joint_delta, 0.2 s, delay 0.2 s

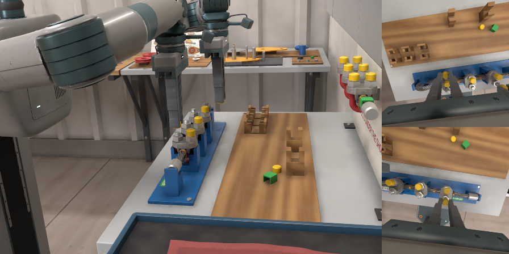R joints 100 27 -85 114 -78 95 -95, 507 -69 127, 0 0 -100, 6 -100 0, 20. L joints 97 32 -81 106 -82 100 -102, 574 124 133, 2 0 -100, 6 -100 1, 20. Torso joints 613. Camera 818 -1006 447, -27 91 -33, 96 26 -6

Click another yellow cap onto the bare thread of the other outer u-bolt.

R500499500499500501499481 L509521506632542488615480
